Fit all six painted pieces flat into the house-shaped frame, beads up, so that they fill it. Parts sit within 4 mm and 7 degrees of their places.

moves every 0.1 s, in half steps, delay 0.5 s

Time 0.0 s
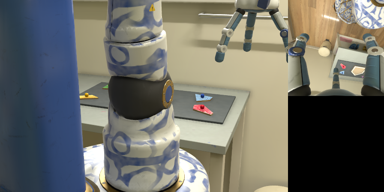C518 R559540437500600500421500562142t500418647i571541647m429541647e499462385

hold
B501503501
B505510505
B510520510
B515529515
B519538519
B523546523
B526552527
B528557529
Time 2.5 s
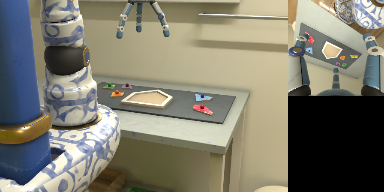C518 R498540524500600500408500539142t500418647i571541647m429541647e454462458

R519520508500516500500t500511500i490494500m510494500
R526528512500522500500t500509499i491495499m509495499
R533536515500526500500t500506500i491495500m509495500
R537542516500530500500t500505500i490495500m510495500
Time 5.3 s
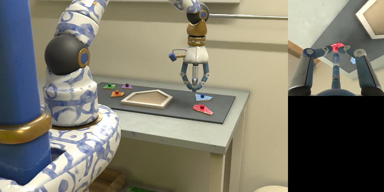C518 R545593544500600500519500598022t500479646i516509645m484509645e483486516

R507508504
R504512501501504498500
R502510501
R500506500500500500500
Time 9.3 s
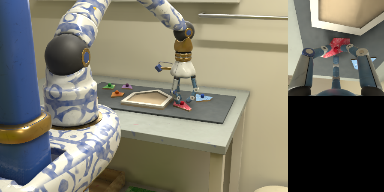C518 R534608558500600500567500575026t500479646i518511646m482511646e477496530

Rt500504500i496497500m504498500
Rt500502500i496497500m501500500
R500498500t500503498i495497497m505497497
R500492500t500509495i488493492m513493492
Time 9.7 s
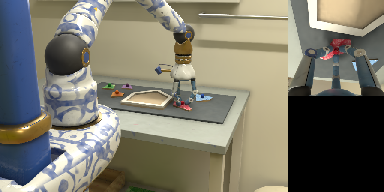C518 R534609558500600500567500575016t500484646i514508647m486508647e477496530

R499482502t500514492i483490488m518489488
R491470508500498500500t500511495i487493492m514492492
R481464519500496500500
R468466534499490502500t500511495i487493492m514492492
R457472550499486502500
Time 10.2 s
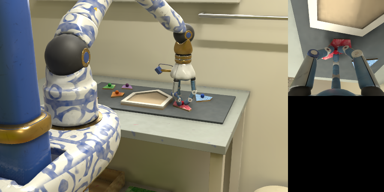C518 R534608558500600500567500575011t500486646i511506646m488507646e477496530

R445480562499482502500t500511494i486492491m515491491
R439488569500480500500t500512494
R442494564500480500500
R452500554500484500500i485491490m516490490
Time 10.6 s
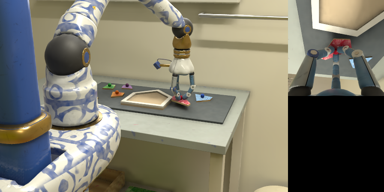C518 R531601563500600500564500577010t500487646i510506646m489506646e473493529

R465504539499488502500t500512493e481514515
R475508528501492503500t500513493
R486512517502496501500i484491490m517490489
R494514506
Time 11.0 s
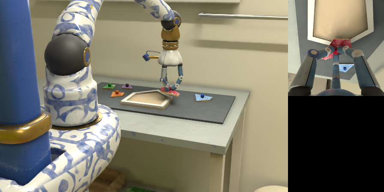C518 R519598576500600500552500585010t500487646i510506646m489506646e467494531

R497508501i483490489m518489489
R500504500t500514493
Rm518489488
Rt500514492i482490488m519489488
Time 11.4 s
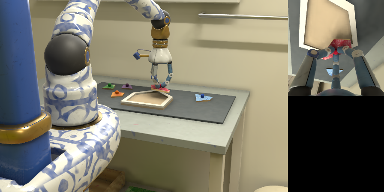C518 R513600583499600500547501588009t500487646i510506646m489506646e464496534

hold
hold
hold
R497510503496498499500
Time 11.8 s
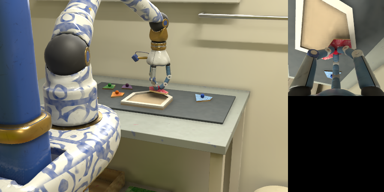C518 R513601583499600500547500588009t500487646i510506646m489506646e464497534

R494518505494498498500
R497520503
R500514500
R501510498
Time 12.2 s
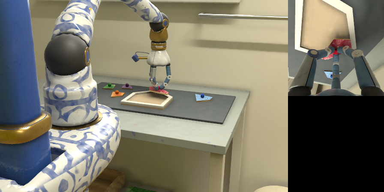C518 R513601583499600500547500588009t500487646i510506646m489506646e464497534

R500508500
R504506501
R507504504
R506504502
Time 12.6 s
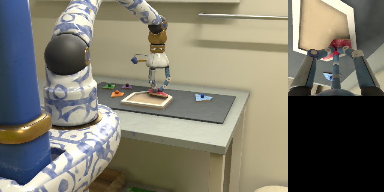C518 R512605584500600497546502589009t500487646i510506646m489506646e464500536

R502504501
hold
hold
hold
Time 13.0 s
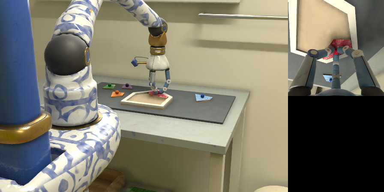C518 R513607584500600497546502589009t500487646i510506646m489506646e464501537

Rt500508497i491495495m509494495
Rt500501500i499500500m501500500
Rt500499500i501500500m499500500
Rt500499499i501501500m499501500
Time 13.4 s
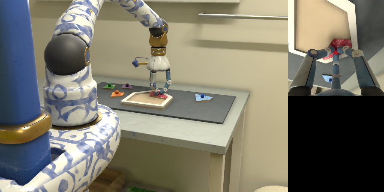C518 R513607584500600498546502589009t500487646i510506646m489506646e465501537

Rt500498499i501501499m498501499
Rt500498500i502502500m497502500
Rt500498500i502502500
Ri502502500
R500496500
R500490500t500501500
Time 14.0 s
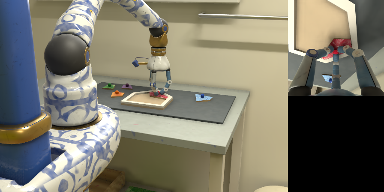C518 R513607584500600498546502589014t500484646i513507646m488507646e465501537

R500482500t500501500m498501500
R500474500t500499501i501500501
R492472500500506500500t500495501i505502501m495503501
R475472501500516500500
R449476501499532497500t500496500
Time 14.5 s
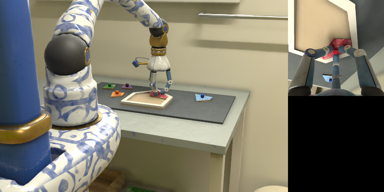C518 R513607584500600498546502589018t500482646i514509645m486508646e465501537

R422484501499550497500i502501500
R399492502500564500500e419484492
R382496503500576500500
R371500504501584498500
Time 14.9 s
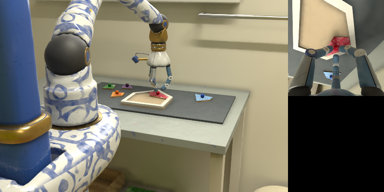C518 R512602584500600498549502587024t500480647i517510646m483510646e462497535

R367500503501586498500
R368500501500584500500
R367502503500586500500e403512474
R378504502500580500500e410518474
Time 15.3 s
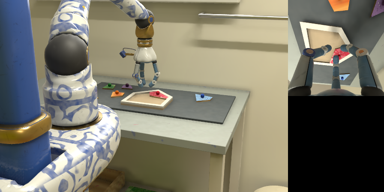C518 R494598585500600498579501561029t500478647i520511646m480511647e446494533

R393508500500570500500
R416514501499556502500
R441522501499540502500
R464522501500524500500
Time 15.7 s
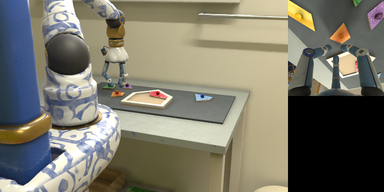C518 R462599586501600499600499494029t500478647i520511646m480511647e425494527

R481516500500512500500
R492510500
R498506499500502500500
hold
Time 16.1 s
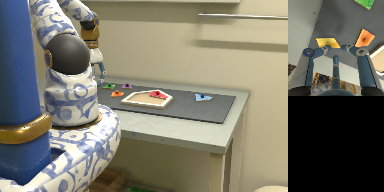C518 R445601586501600499590499456029t500478647i520511646m480511647e412498524

R500500500
hold
hold
R501508498501500503500
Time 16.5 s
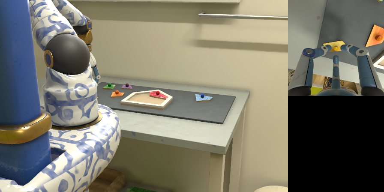C518 R441604586501600499586499449029t500478647i520511646m480511647e410500524

R501514496
R503516499
R502516501t500503500i498499500m503498500
R500512500t500505500i496498500m505497500
R500508500t500505500
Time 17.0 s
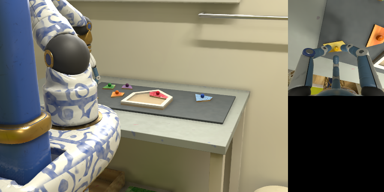C518 R441605586500600500586500448029t500478647i520511646m480511647e410500524

Rt500505500i496498500m505497500
Rt500505500i496498500m505497500
Rt500505500i496498500m505497500
Rt500505500i496498500m505497500
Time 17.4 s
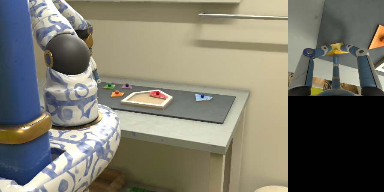C518 R441608586500600500586500449023t500481647i518510647m483510647e411501525

Rt500500499i496498500m501500499
R500502500t500500499i496497500
R500500500t500506497i495497497m508495496
R500492500t500513495i488493493m516491492
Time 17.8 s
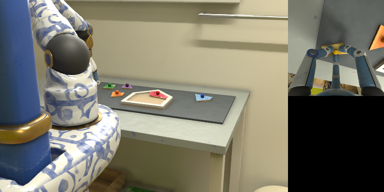C518 R441608586500600500586500449014t500486647i513508647m487508648e411501525

R503482499502498501500t500516493i484491489m520488488
R511470497502490501500t500513494i486492491m516490490
R523464494500478500500t500512494
R540466494500462500500e525476495
R555470490500446500500
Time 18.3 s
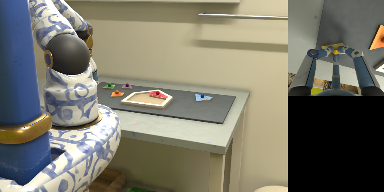C518 R441608586500600500586500449010t500487646i512506647m489507647e411501525

R569480486500432500500t500513493i484491490m517488489
R578486485500424500500t500515492i482490488m519487487
R582494486500420500500t500516491i481489487m521486486
R580498485501420498500
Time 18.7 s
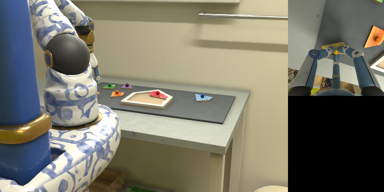C518 R446601585500600501593501463010t500488647i511507646m489507647e414496523

R582498486501418498500
R580498485500418500500
R583500484502420501500e563490505
R583500484502420501500
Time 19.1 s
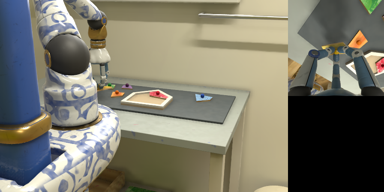C518 R462598582499600500599501516009t500488646i511506646m489507647e427490524

R580498485501418498500
R580498485501418498500
R581498483501420498500
R581500483500422500500
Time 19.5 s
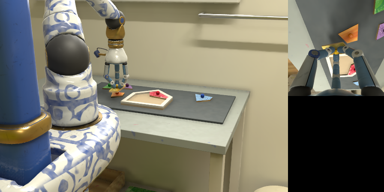C518 R477598579499600500577500564009t500488646i511506646m489507647e441487526

R571500487500430500500
R560500489500440500500
R542504492503456499500
R529510494503470499500
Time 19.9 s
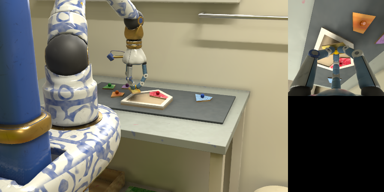C518 R494598575500600500527500596009t500488646i511506646m489507647e456486525

R516512497500484500500
R509512499500492500500
R504508499
Ri480489487m520485486
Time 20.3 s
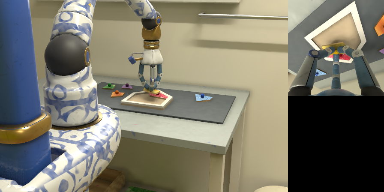C518 R509599572500600500475500597009t500488646i511506646m489507647e467487524

hold
hold
hold
hold
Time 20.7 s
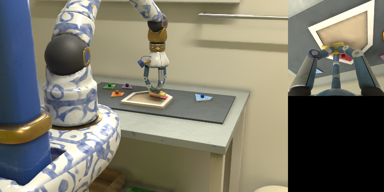C518 R512601572500600500467500594009t500488646i511506646m489507647e469488525

hold
R498510499499500496500e487506508
R498518499499500491500
R498520499
R500514500
R498512499501500498500
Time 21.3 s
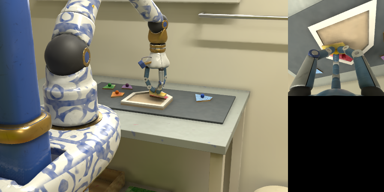C518 R512601572500600500467500594009t500488646i511506646m489507647e469488525

R500510500
R504506501
R506504502
R504504501
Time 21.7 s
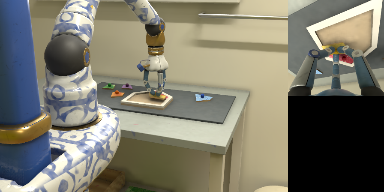C518 R512605572504600499467502594009t500488646i511506646m489506647e467490527

hold
R502502501
hold
hold
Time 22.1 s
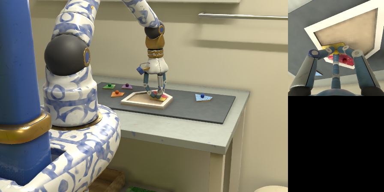C518 R512607572504600500467502594009t500488646i511506646m489506647e467490528

Rt500508496i489494494m510493494
Rt500499500i499500500m501500500
Ri501500500m499500500
Rt500499500i501501500m499501500
Rt500499500i502501500m498501500
Rt500498500i502502500m497501500
Rt500495500i504503500m494503500
Rt500494499i505504500
Rt500494500i505504501m495503500
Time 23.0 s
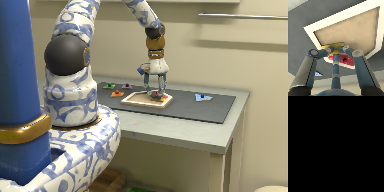C518 R512607572504600500467502594013t500486647i513507646m488508647e467491528

Rt500496500i505503501
R498496499t500500501
R498490499i504502501m500499500
R500482500t500502500i501500501m502499500
R503474499i498499500
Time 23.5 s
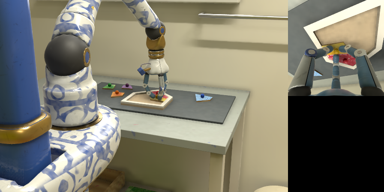C518 R512607572505600500467502594023t500480646i516510646m483510647e468491528

R496472505500506500500t500497500i500500499m498501500
R489472515499516502500i500500499
R477478533501530503500t500497500i501501500
R467484551501548503500m499501500
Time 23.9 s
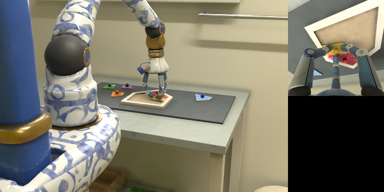C518 R512605572504600500467502594027t500480647i520512647m482510647e467490527

R456490566501566503500
R448496578501578503500
R442500585501582503500e451548543
R442502587501584503500
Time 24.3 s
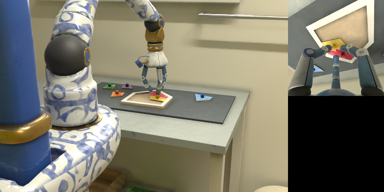C518 R510599575504600500479501598029t500477647i519511646m481511647e464488527

R442502585502584501500
R445500583502586501500
R446502580503580503500
R453510569503570503500
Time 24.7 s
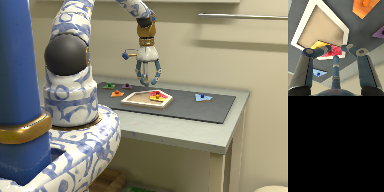C518 R498598594502600499540500592030t500477647i520512646m480511647e456497535

R464514554501554503500
R475518538501538503500
R487520523502524501500
R494516513502514501500
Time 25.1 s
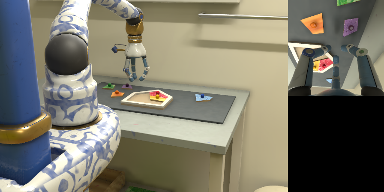C518 R486598611501600499585500553030t500477647i520512646m480511647e450510543

R496508507502506501500
R499506502
hold
hold
